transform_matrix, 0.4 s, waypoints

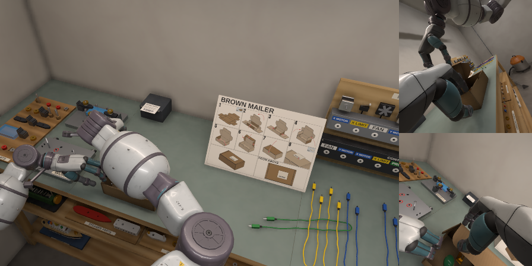R 831 72 196, 8 2 -100, 97 23 8, 42, tips 21 23 154, 30 85 155, 6 87 155. L 765 132 64, 26 -56 -79, -29 74 -61, 41, tips 21 -28 153, 30 -88 154, 6 -90 155. Base. Camera 178 -465 1009, 70 24 -68, 35 -94 3
right matrix: -0.235 0.969 0.081 0.831 0.972 0.235 0.017 0.072 -0.002 0.083 -0.997 0.196; gripper: 0.042; thumb: 0.021 0.023 0.154; index: 0.030 0.085 0.155; middle: 0.006 0.087 0.155
left matrix: -0.922 -0.288 0.260 0.765 -0.387 0.735 -0.556 0.132 -0.031 -0.613 -0.789 0.064; gripper: 0.041; thumb: 0.021 -0.028 0.153; index: 0.030 -0.088 0.154; middle: 0.006 -0.090 0.155
base: 0.000 0.000 0.000

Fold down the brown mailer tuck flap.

right matrix: -0.236 0.956 0.175 0.845 0.972 0.232 0.043 0.071 0.001 0.180 -0.984 0.188; gripper: 0.000; thumb: 0.024 0.055 0.145; index: 0.030 0.062 0.148; middle: 0.006 0.074 0.151
left matrix: -0.926 -0.309 0.217 0.765 -0.378 0.760 -0.530 0.131 -0.001 -0.572 -0.820 0.043; gripper: 0.025; middle: 0.007 -0.065 0.147
base: 0.001 0.000 0.001
